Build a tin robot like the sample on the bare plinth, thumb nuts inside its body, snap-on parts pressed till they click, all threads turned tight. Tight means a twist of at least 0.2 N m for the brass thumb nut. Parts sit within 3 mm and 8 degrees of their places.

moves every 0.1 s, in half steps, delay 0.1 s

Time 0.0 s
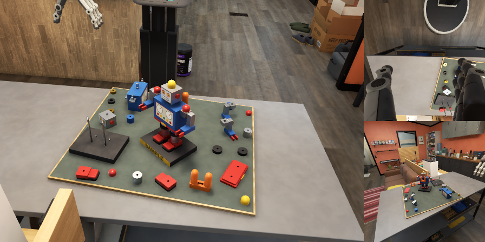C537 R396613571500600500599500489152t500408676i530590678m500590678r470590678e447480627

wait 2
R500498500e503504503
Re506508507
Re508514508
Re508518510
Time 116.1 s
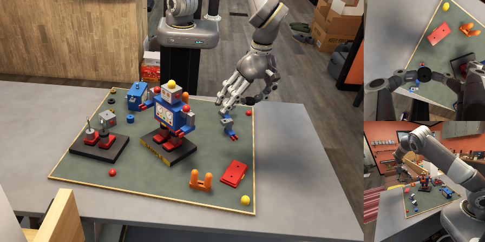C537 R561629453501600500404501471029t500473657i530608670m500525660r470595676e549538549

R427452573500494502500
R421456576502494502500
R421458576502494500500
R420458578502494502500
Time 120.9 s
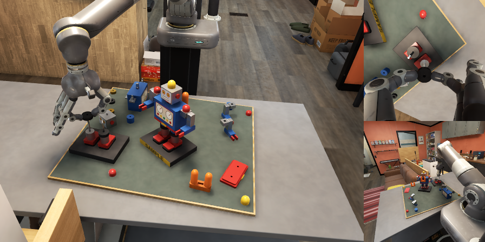C537 R430652451501600500414501449029t500473658i530608670m500525660r470594677e487556527

hold
R500504500
R500506500
R500510500
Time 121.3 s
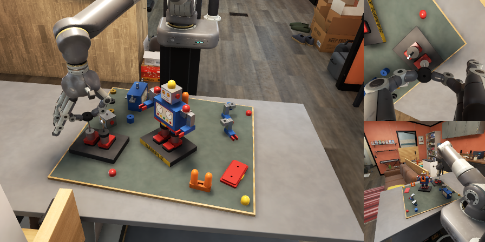C537 R430652451501600500414501449029t500473658i530608670m500525660r470594677e486556527

R500512500
R500512500
R500508500
R500504500
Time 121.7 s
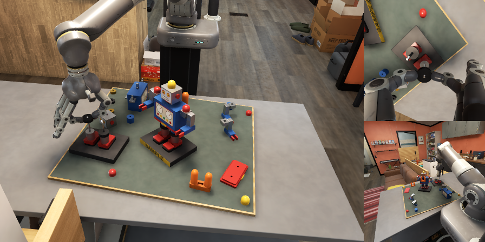C537 R430654451501600500414501449029t500473658i530608670m500525660r470594677e486557526

hold
hold
R502508500
R502518500
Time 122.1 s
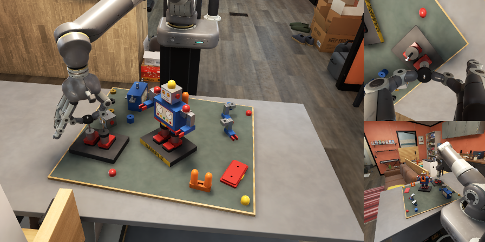C537 R430655451501600500414501449029t500473658i530608670m500525660r470594677e486557526

R500530500e505516491
R500538498
R502540498
R500534500
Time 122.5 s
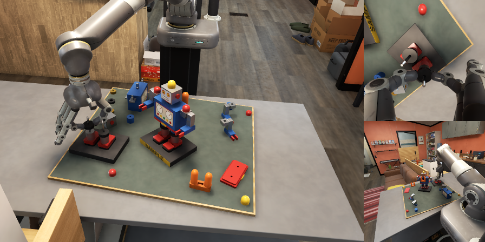C537 R430662451501600501414501449029t500473658i530608670m500525660r470594677e487560524

R500520500
R502510500
hold
hold
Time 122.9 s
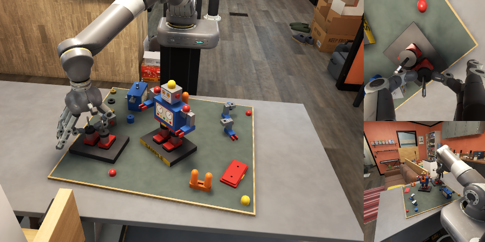C537 R430666451501600500414501449029t500473658i530608670m500525660r470594677e486562524

hold
Rt500501502i500500499m500495500r500502499
Rt500489512i500505496m500510512r500510495
Rt500465521i500510493m500537521r500517491
R500502500t500443517i500514490m500553517r500521487
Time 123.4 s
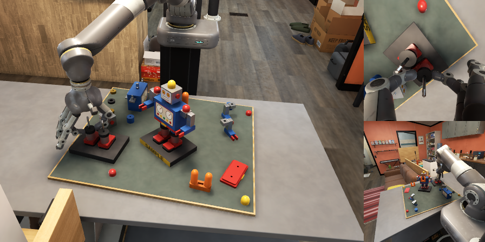C537 R430666451501600500414501449039t500468665i530610668m500530667r470599674e486562524

Rt500447507i500512490m500549507r500519487
Rm500528499r500515489
Ri500505496m500515497
Rt500494498i500503497m500508498r500504496
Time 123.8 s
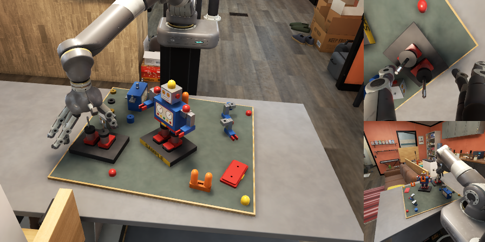C537 R430666451501600500414501449149t500412677i530620661m500584680r470622659e486562523

Rt500496499i500505496
R498494502500496500500t500506499i500502498m500492499r500501499
R497486505500492500500t500511500m500488500
R494476511500482500500t500510499m500489499
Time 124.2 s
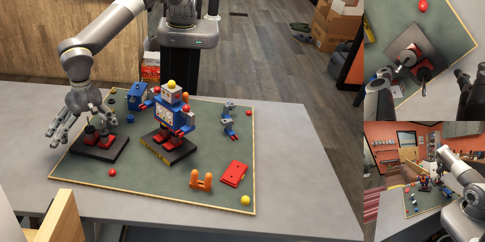C537 R430666451501600500415501447149t500412677i530624657m500584679r470625657e486562524

R488466522502464502500t500509499m500489500
R477458534503444504500t500508499m500489500
R473454543503430504500t500507500m500488500
R467454548503420504500t500507500m500488500
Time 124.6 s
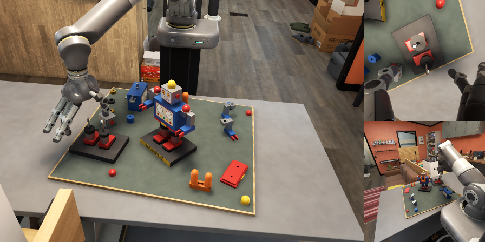C537 R426658457499600501438500422123t500424676i530624657m500570678r470625657e485555527

R468454550503416504500t500507500m500488500
R468456550503416506500t500507500m500488500
R468456552501418506500t500508499m500488500
R468456552501418504500t500509499m500488500
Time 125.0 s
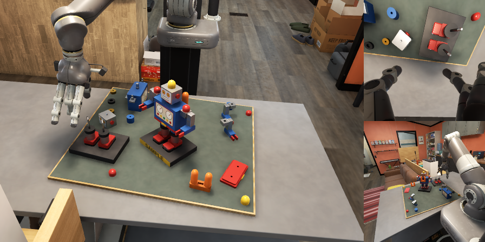C537 R419648468494600500497500400101t500431676i530624657m500555678r470625657e481542537

R468456552501416504500t500509500m500488500
R468456552499416504500t500510500m500488500
R468456552499416504500t500510500m500488500
R468456552499418504500t500510500m500488500
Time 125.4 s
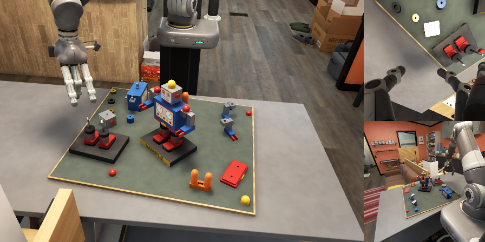C537 R412638479492600494559500419077t500441676i530624657m500541678r470625657e476530550

R470460550496420503500t500509500m500495500e481468556
R483474543496428501500t500512500m500495500
R506494536498442500500t500512500m500497500
R534518523498458500500t500512500
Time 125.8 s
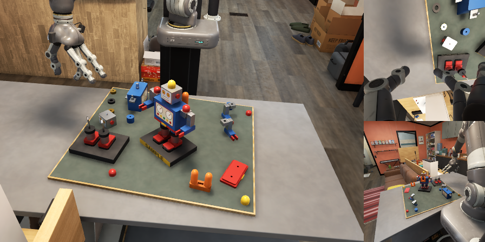C537 R408631489495599488594500465057t500453676i530624657m500533678r470625657e472523563

R562542510500476500500t500512500
R580558503500488500500t500503499i500499501m500493498r500499501
R587566500500492500500t500512497i500495505m500479494r500494505
R589566501500494500500t500503499i500501500m500498499r500499500
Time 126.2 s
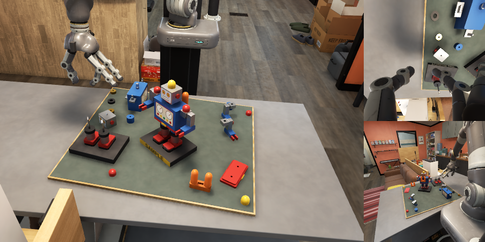C537 R422641491497599487598500482041t500463676i530624657m500527677r470624657e474520567

R591568501500496500500t500512498i500497503m500490497r500497503
R593568499500496500500t500500501i500502498m500512503r500504497
R591568499500494500500
R585564502500494500500i500503497m500511503
